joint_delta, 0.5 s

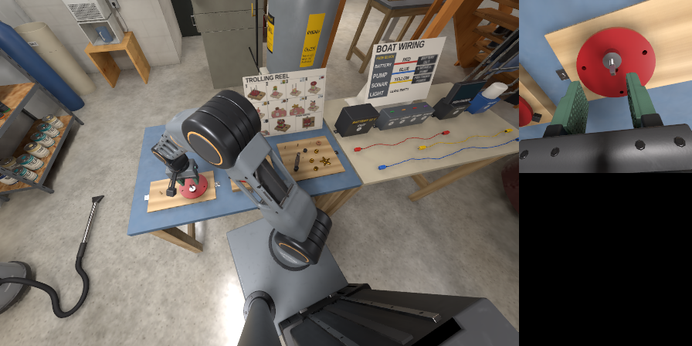R joints -36 32 103 0 45 51, 429 273 929, 0 -1 -100, 26 97 -1, 46. Torso joints 522. Base. Head -22 58. Camera 4 142 1536, 49 -20 -85, -37 -93 0

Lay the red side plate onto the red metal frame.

R489520480503498459500 B500500500
